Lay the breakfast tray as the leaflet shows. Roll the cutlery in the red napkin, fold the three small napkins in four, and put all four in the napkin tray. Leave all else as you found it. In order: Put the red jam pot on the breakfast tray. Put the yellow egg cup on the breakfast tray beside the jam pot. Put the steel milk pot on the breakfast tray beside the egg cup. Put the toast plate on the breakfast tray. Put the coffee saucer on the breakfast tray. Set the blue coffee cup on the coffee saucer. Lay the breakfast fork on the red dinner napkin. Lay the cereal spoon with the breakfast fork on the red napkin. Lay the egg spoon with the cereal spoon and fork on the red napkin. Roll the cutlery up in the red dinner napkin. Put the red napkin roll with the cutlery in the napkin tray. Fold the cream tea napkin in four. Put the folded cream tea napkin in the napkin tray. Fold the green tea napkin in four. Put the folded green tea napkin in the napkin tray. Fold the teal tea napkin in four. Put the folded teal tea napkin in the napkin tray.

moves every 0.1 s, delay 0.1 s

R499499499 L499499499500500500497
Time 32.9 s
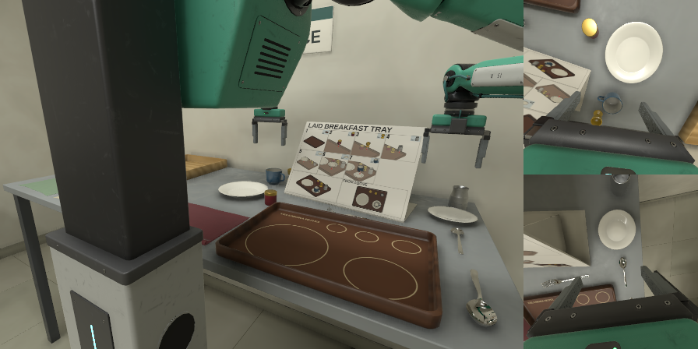C514 R626540428500600500586500450110e623486334 L509537511500600500414500551110e415476508

L499501495
L499505489500500500494
L499510481
L500513474500500500491
L500515467
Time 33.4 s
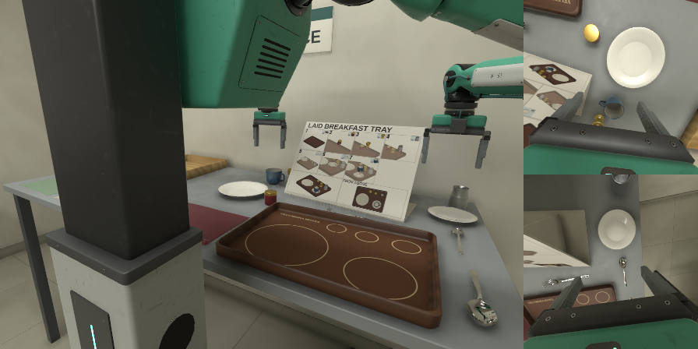C514 R626540428500600500586500449110e623486334 L509541504500600500414500551092e416478507

L500518461500500500492
L500520459
L500520460500500499494
L500518463
L500517465499500500496
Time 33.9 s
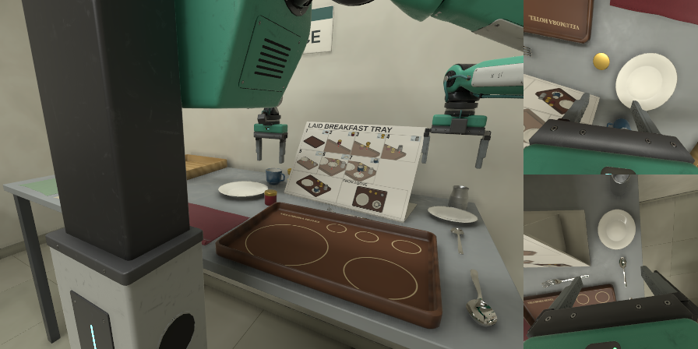C514 R626540428500600500586500449110e623486334 L509552482500600501414500551074e418486505

L500515470
L500512476
L500508481
L499506486
L498504491
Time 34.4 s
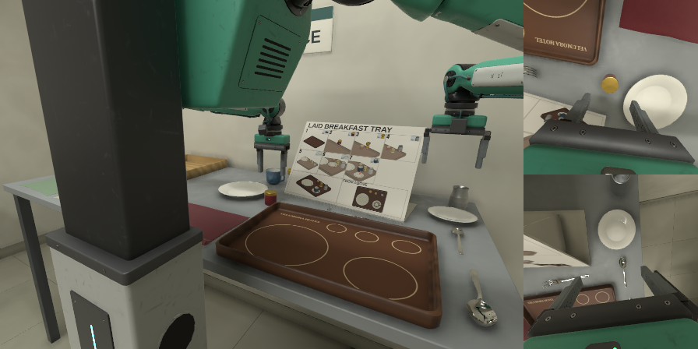C514 R626540428500600500586500449110e623486334 L509558472500600500414500551074e422492503

L499501496500500500497
L499499499500500500497
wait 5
L498499500
hold
hold
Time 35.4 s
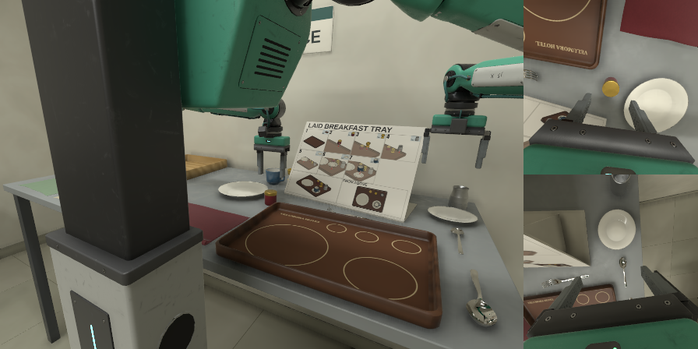C514 R626540428500600500586500449110e623486334 L509558471500600500414500551071e422492503

L498500499
L498508499
L498518499500500499497
L498528498
L497533498
L498533498
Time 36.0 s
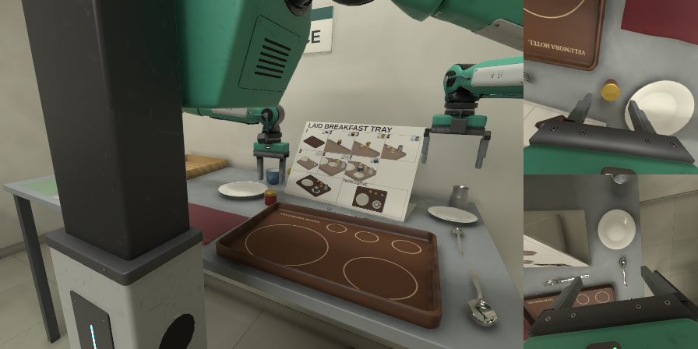C514 R626540428500600500586500449110e623486334 L509567471500600500414500551068e422497500

L498528499
L499522500
L499515500
L499508500
hold
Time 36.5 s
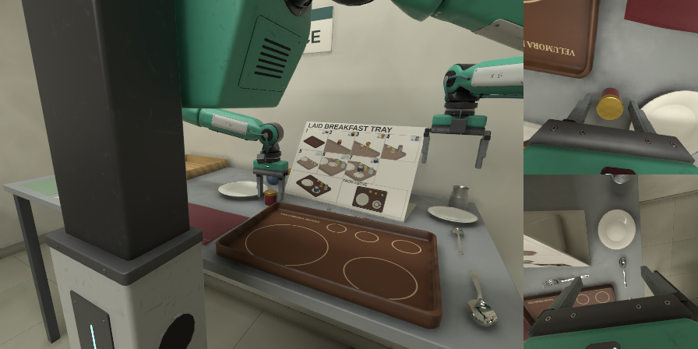C514 R626540428500600500586500449110e623486334 L509579471500600500414500551068e422501498

hold
hold
L499499499500500500496
hold
L499499499500500500496
hold
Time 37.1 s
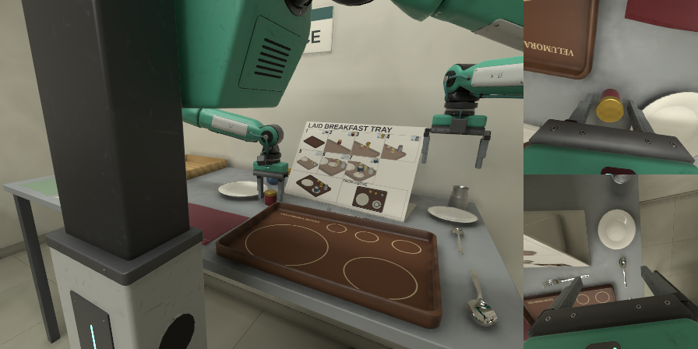C514 R626540428500600500586500449110e623486334 L509580471500600500414500551060e422501498

L498499500500500500496
hold
L499499500500500500496
hold
L499499499500500500496
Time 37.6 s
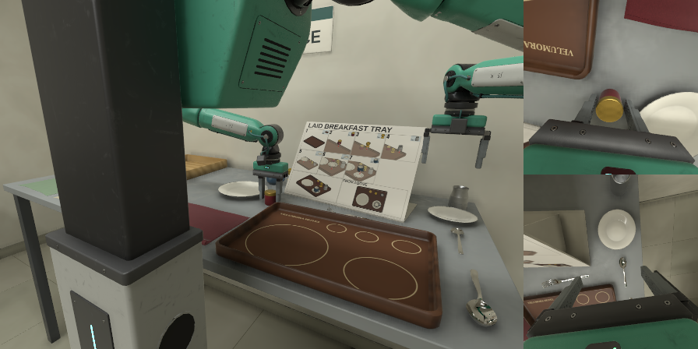C514 R626540428500600500586500449110e623486334 L509579471500600500414500551052e422501498

hold
L499500500500500500496
L499500500
L498499500500500500496
L498499499
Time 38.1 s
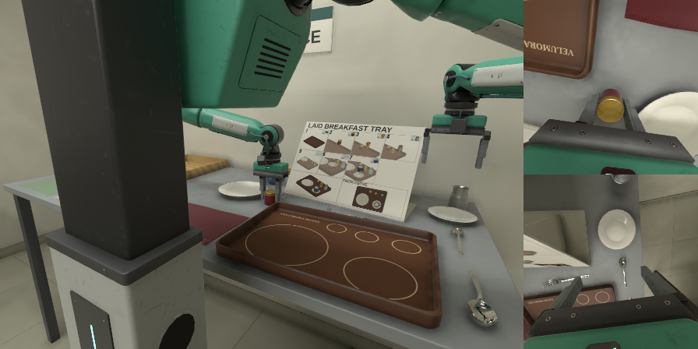C514 R626540428500600500586500449110e623486334 L509580471500600500414500551042e422501498

L499499499500500500496
hold
L499499500500500499496
hold
hold
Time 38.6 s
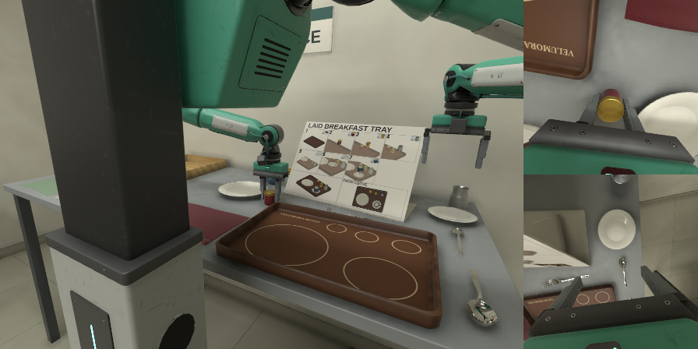C514 R626540428500600500586500449110e623486334 L509580471500600500414500551042e422501498

hold
L499491500
L499481499
L499471499
L501466497
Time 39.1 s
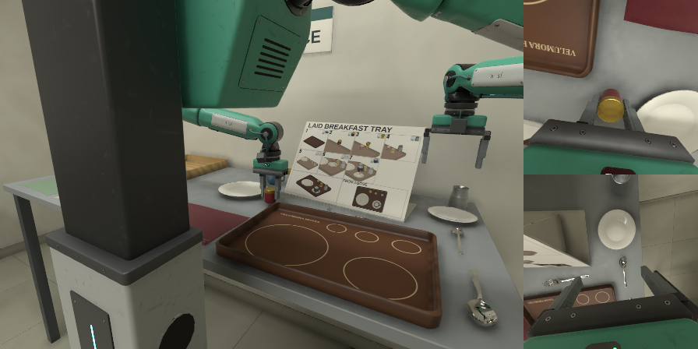C514 R626540428500600500586500449110e623486334 L509575471500600500414501551042e422498499

L506467491
L513473483
L521483474
L528492467
L530498463
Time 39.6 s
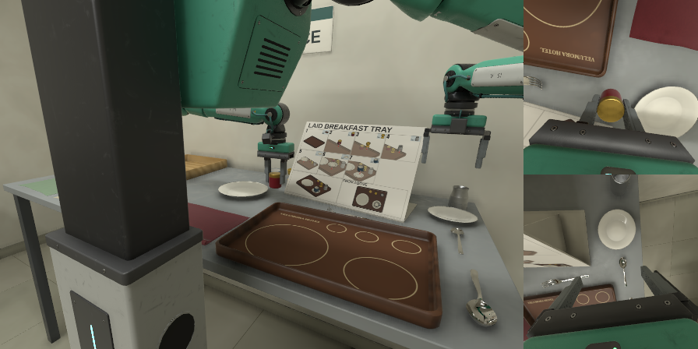C514 R626540428500600500586500449110e623486334 L517562461500600500414500551042e433497500

L531499461
R498498500 L531499461500500500500
L531499461e543512481
L530499462e541512479
L530499462e540509477
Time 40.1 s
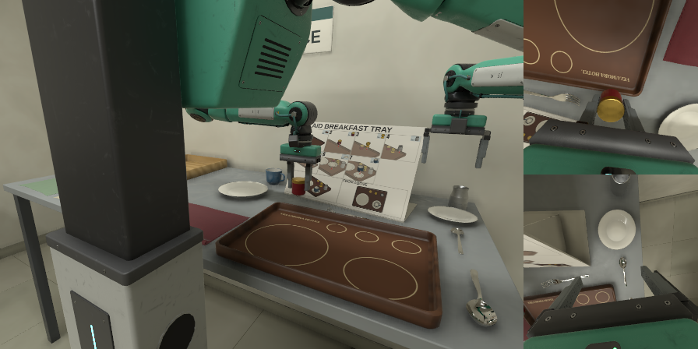C514 R626540428500600500586500450110e623486334 L534562440500600500414500551042e456503490

L531499463e540506476
L530499463e539506474
L526500466
L522502471
L514508482
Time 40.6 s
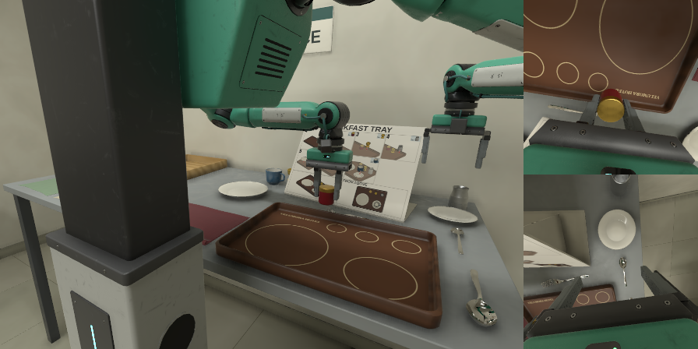C514 R626540428500600500586500449110e623486334 L549563422500600500414500551042e474506477

L507514491
L501515497
L499513499
L498507499
hold
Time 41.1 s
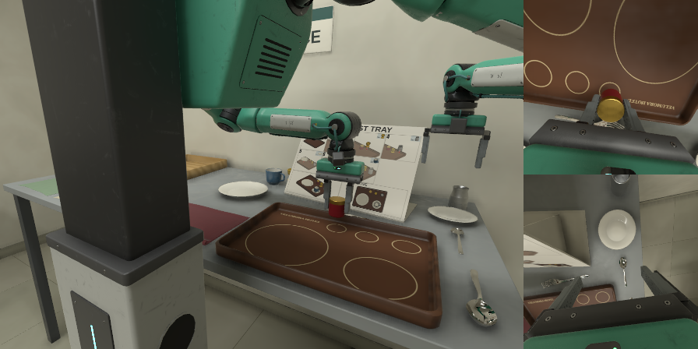C514 R626540428500600500586500450110e623486334 L551569419500600500414500551042e475508474

hold
hold
L501506502
L502513503
L502516502
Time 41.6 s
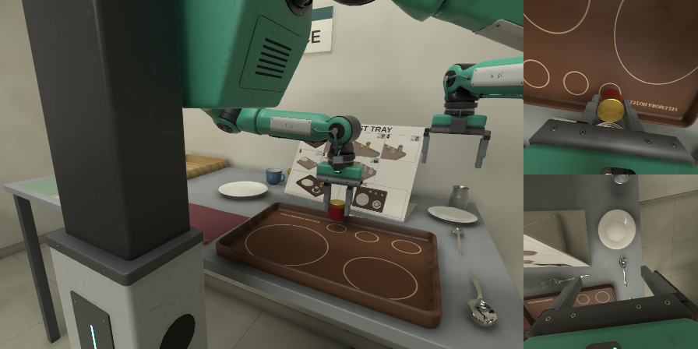C514 R626540428500600500586500449110e623486334 L551572420500600500414500551042e475509474

L501514501
L500513500
L499510500
L498505500
hold
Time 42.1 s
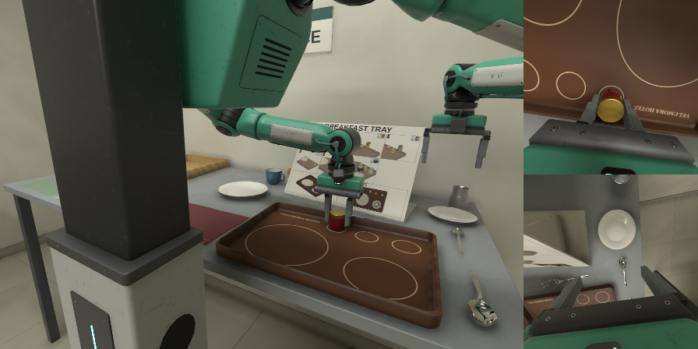C514 R626540428500600500586500449110e623486334 L552578420500600500414500551042e475510472

hold
L499502500500500500520
hold
hold
hold
hold
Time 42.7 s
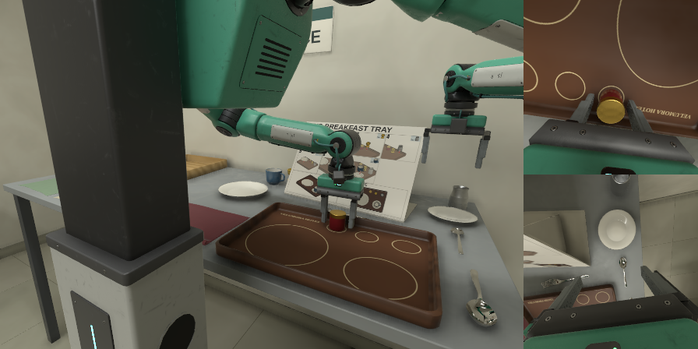C514 R626540428500600500586500449110e623486334 L552579420500600500414500551062e475511472

hold
L498490500e501499500
L498479500e501495504
L498468501e503490507
L497463503e503487510
L491465511501500500500e496486515
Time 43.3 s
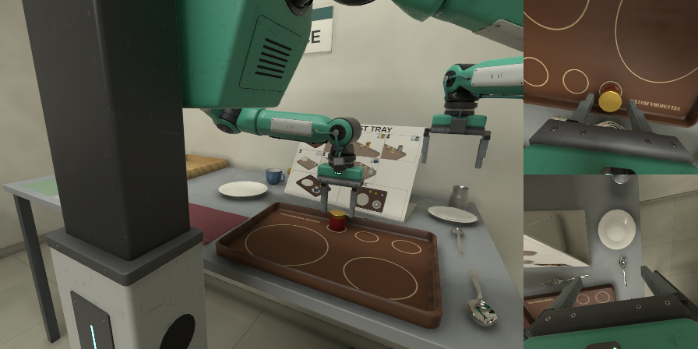C514 R626540428500600500586500449110e623486334 L552567421500600500414500551062e475507475

L484471521502501500500e487486521
L476482532502501499500e475488526
L471490540502501499500e466490528
L468494544502502499500
L469494543502502499500
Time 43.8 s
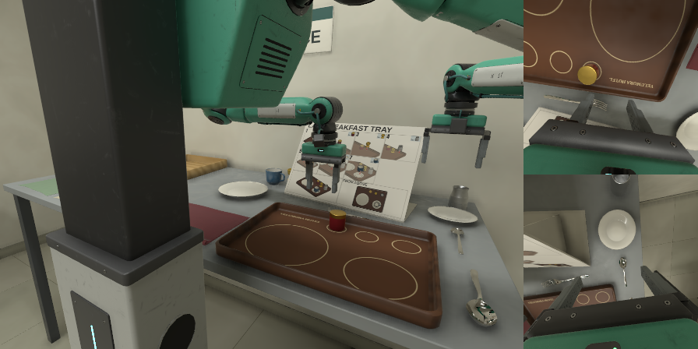C514 R626540428500600500586500449110e623486334 L540558438502600503415500553062e462501488

L469494544502501499500
L469494544502501499500
L469495543502502499500
L469494543502502499500
L469494543502501499500e456488513
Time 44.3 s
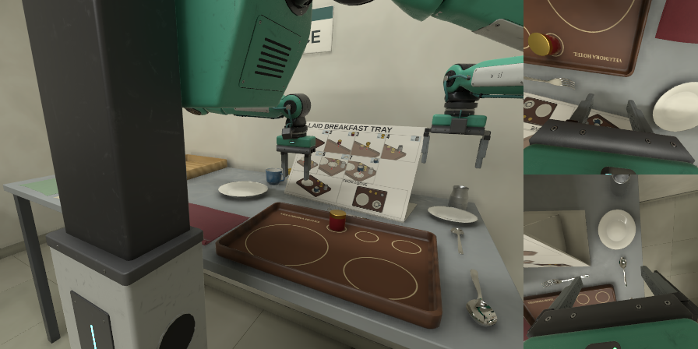C514 R626540428500600500586500449110e623486334 L525556462504600506417500556062e439493500

L469494543502501499500
L469495543502501499500
L470495543502501498503
L472495544502501498500
L476495545503502499500
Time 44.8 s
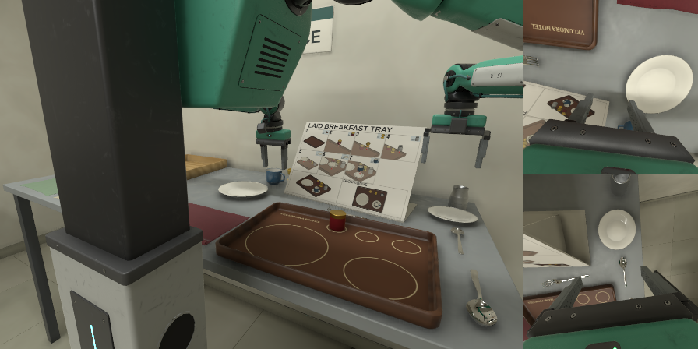C514 R626540428500600500586500449110e623486334 L510553485507599509418501557065e417486505

L485496545503502499500
L494498546503502498500
L505500547503502498500
L513501547504502498500
L519502548504502497500
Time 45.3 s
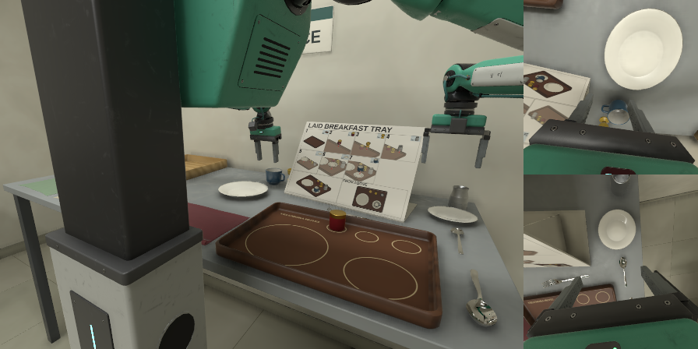C514 R626540428500600500586500449110e623486334 L509553510511598514420500560065e412481506

L521502548504503497500
L523502548504503497500
L524503546504502497500
L525508540503501497500
L525511531502501498500
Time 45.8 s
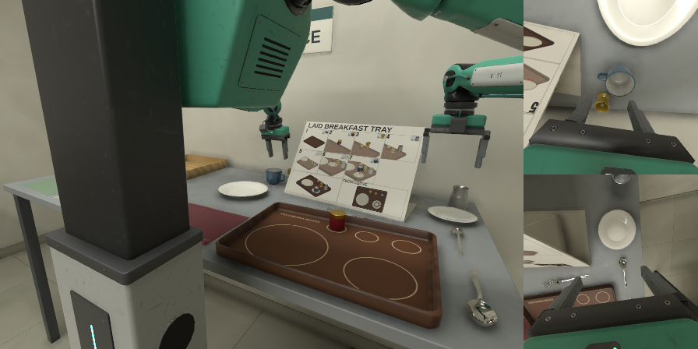C514 R626540428500600500586500450110e623486334 L523556536516597519423500564065e423482506

L524513523
L522513517
L516511511
L511507507
L505503503
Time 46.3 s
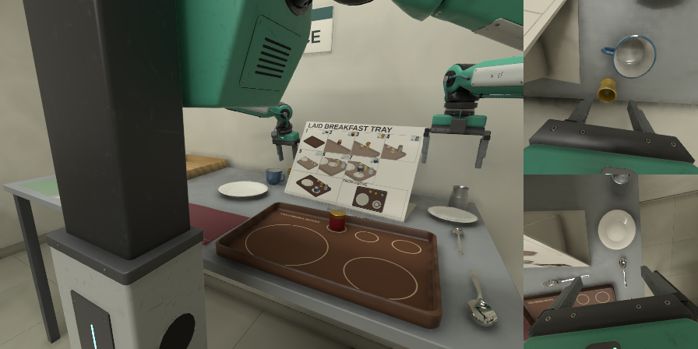C514 R626540428500600500586500449110e623486334 L533561543517597520423500564065e437485504

hold
hold
hold
L501506501
L504514503500500500497
L507522505
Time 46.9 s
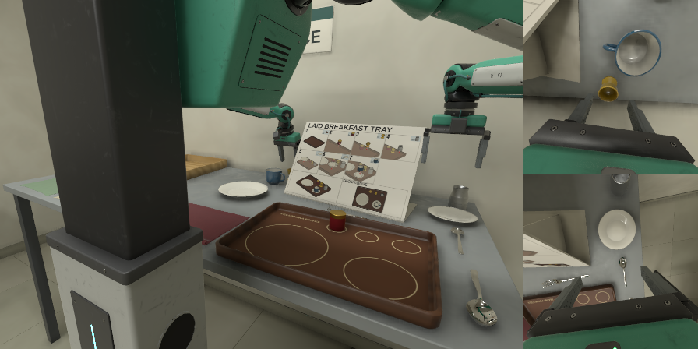C514 R626540428500600500586500449110e623486334 L534563544517597520423500564063e439486503

L508525506
L507525505
L504522504
L502516503
L500512501
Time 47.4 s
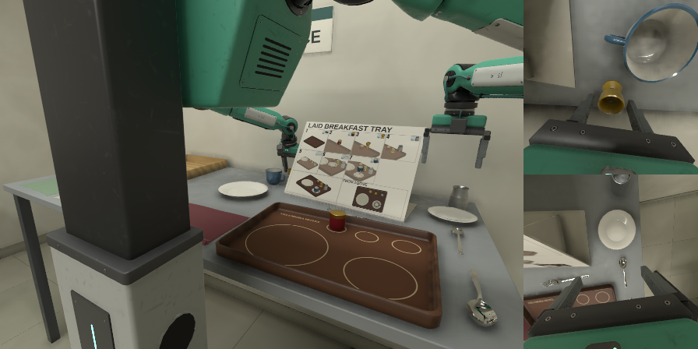C514 R626540428500600500586500450110e623486334 L537576547516597520423500564062e448492499

L500506500
hold
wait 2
L498499499
hold
L498499499500500500497
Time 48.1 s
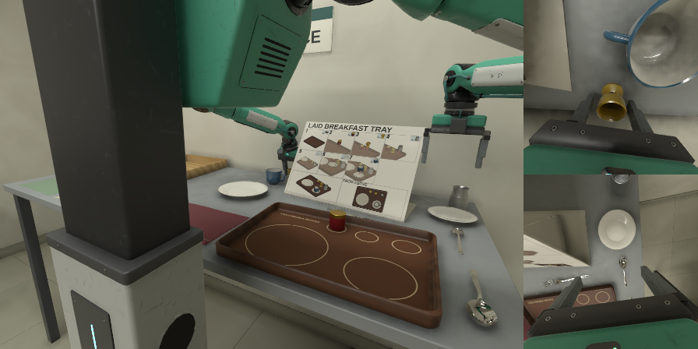C514 R626540428500600500586500449110e623486334 L538579547517597520423500564062e449493498

hold
L499499500500500500497
L499499500500500500497
L499498499500500500497
L498498499500500500497
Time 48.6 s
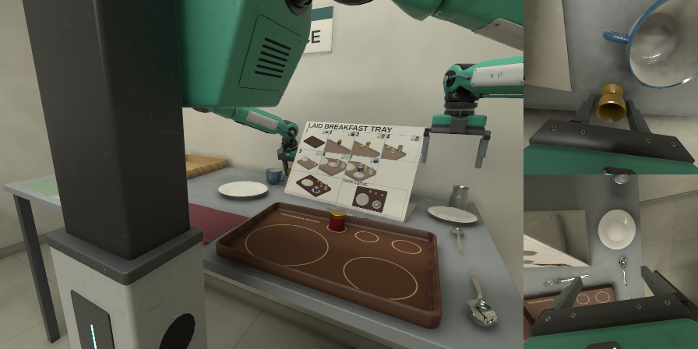C514 R626540428500600500586500449110e623486334 L538579547516597520423500564054e449493498

L498499499500500500497
L499499499500500500497
L499499499500500500497
L499499500500500500497
L498499500500500500497
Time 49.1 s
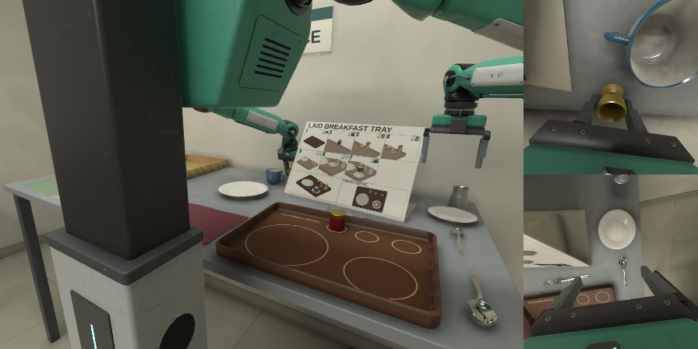C514 R626540428500600500586500449110e623486334 L538578547516597520423500564047e449493498

L499499499500500499497
L498499499500500499497
L498499499500500500500
hold
hold
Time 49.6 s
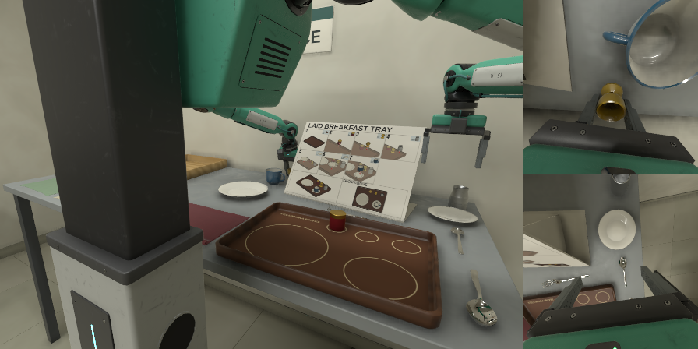C514 R626540428500600500586500449110e623486334 L538579547516597520423500564044e449493498

L497490499
L495481497
L491470496
L488465492
L481462488
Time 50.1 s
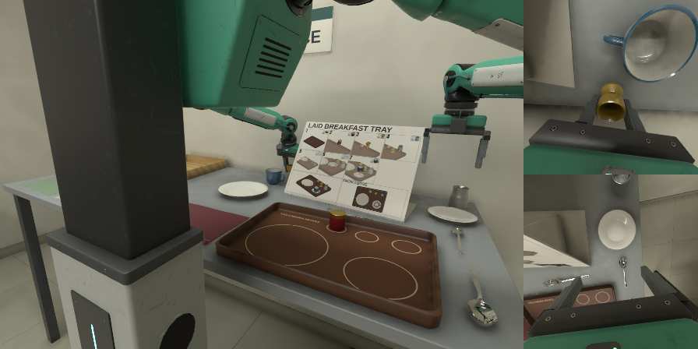C514 R626540428500600500586500450110e623486334 L535570546516597520423500564044e442487502

L475466481
L470472475
L468479469
L470486463e464498501
L473491459500501500500
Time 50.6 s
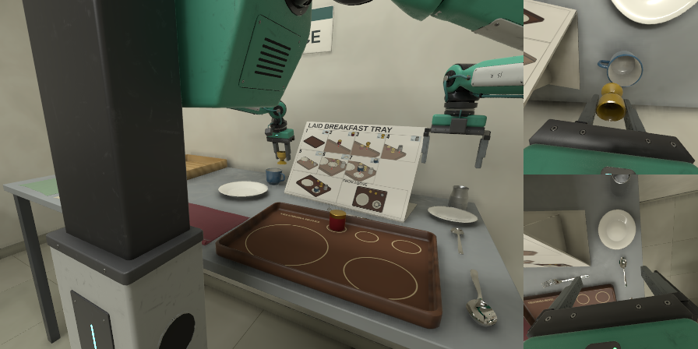C514 R626540428500600500586500449110e623486334 L522555534517596520423500564044e421481506

L475496454500502500500
L476498453499502500500
L477500452499502500500
L478500453
L480500453500502501500
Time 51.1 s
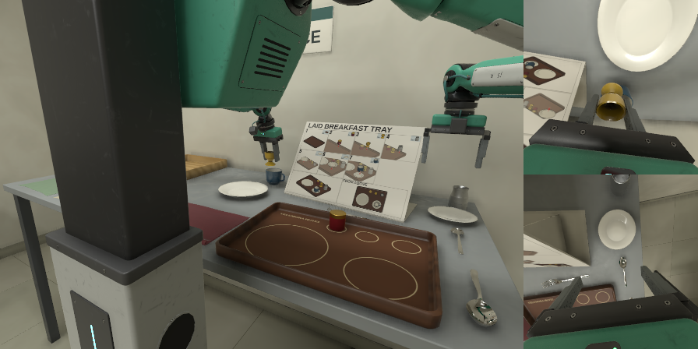C514 R626540428500600500586500449110e623486334 L508554508518596520425500566044e407482505

L485500454
L494500456499502500500
L503500456499502500500
L514500458
L523500460500502500500
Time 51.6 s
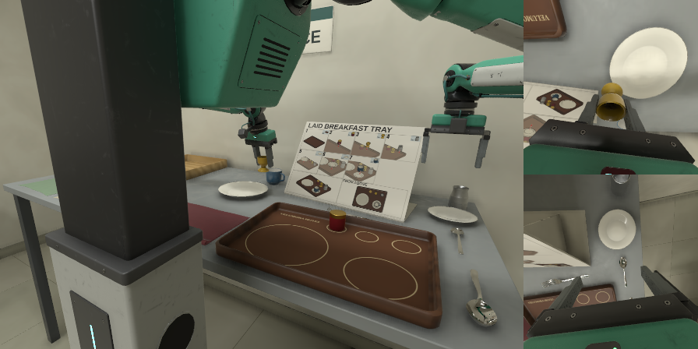C514 R626540428500600500586500449110e623486334 L506554487518597519427500569044e410487504

L529501460
L531501460500502500500
L532500460500502500500
L532500461500502500500
L532500461500502500500
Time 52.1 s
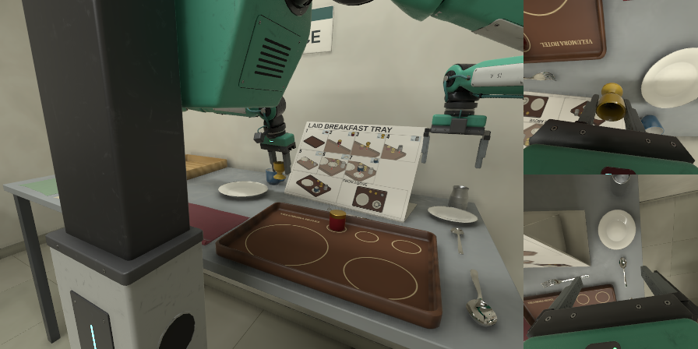C514 R626540428500600500586500450110e623486334 L522555466518597519429499571044e433494501

L532500461499502499500
L532500461499502499500
L532500461500502500500e545512481
L531500461500502500500e544511478
L532500460500502500500e544509476
